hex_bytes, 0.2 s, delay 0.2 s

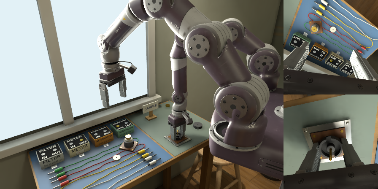R 159 654 899, -1 100 0, -83 0 -56, 48. L -121 376 772, 1 100 0, -56 0 -83, 94. Camera 675, -1 42 91, 100 3 0

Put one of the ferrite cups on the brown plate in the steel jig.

8008008008008008005F57FB7FF802800800800000
